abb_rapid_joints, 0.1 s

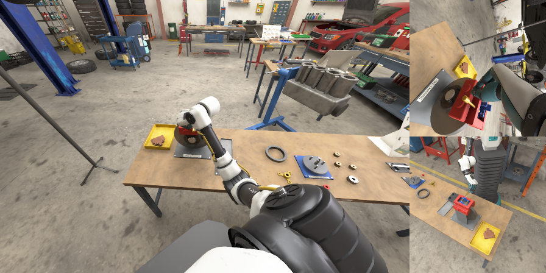R joints 26 18 114 30 -91 -49, 546 -289 284, 39 -31 -86, 63 78 0, 0, tips 17 39 125, 17 50 125, 6 44 65, -10 41 58, -21 41 53. Torso joints 403. Base. Head -35 44. Camera 64 -51 748, 57 -41 -71, -58 -81 1
MoveAbsJ [25.5,18.3,113.6,29.6,-90.6,-48.7], vmax, fine, tool0;
g_MoveTo 0.0;
Set_thumb [17.0,39.5,125.3];
Set_index [16.9,50.1,125.1];
Set_middle [6.2,43.9,65.5];
Set_ring [-10.0,41.4,58.3];
Set_little [-21.4,41.0,53.0];
Set_torso [402.9];
Set_base [0.0,0.0,0.0];
Set_head [-35.4,44.3];

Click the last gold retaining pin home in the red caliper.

MoveAbsJ [20.1,22.9,118.6,33.1,-88.8,-45.4], vmax, fine, tool0;
g_MoveTo 0.5;
Set_thumb [15.2,42.7,124.1];
Set_index [16.8,51.1,125.1];
Set_middle [6.2,43.4,72.1];
Set_ring [-10.0,40.4,63.9];
Set_little [-20.8,39.7,56.8];
Set_base [-0.2,0.2,0.0];
